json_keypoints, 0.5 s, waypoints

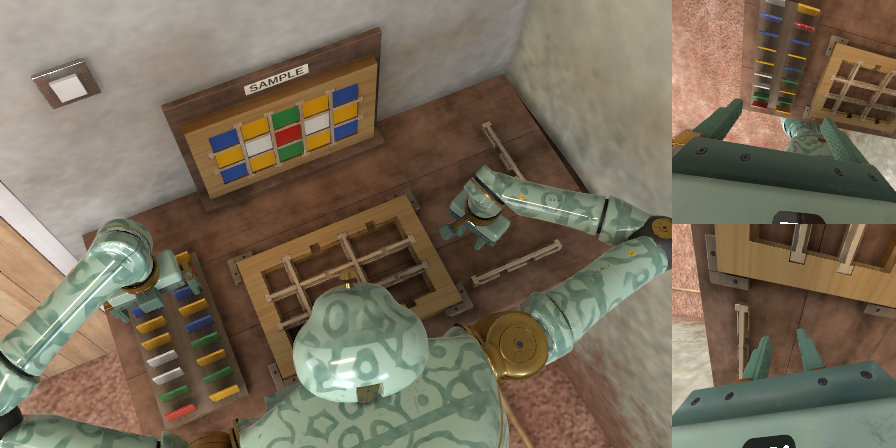R 352 -367 78, 0 1 -100, 91 41 1, 36. L 379 237 313, 0 0 -100, 0 -100 0, 110. Base. Camera -75 90 1384, 39 -15 -91, -39 -92 -2
{"right": {"points": [351.9, -367.8, 197.7, 326.7, -378.3, 77.5, 377.7, -355.4, 77.8]}, "left": {"points": [379.4, 237.3, 432.7, 379.3, 172.1, 312.8, 379.2, 302.1, 312.6]}, "base": [0.0, 0.0, 0.000]}

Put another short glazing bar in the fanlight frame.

{"right": {"points": [284.2, -449.7, 188.0, 256.6, -450.4, 68.0, 312.5, -449.3, 68.1]}, "left": {"points": [379.4, 237.5, 432.7, 379.5, 172.4, 312.7, 379.3, 302.4, 312.6]}}
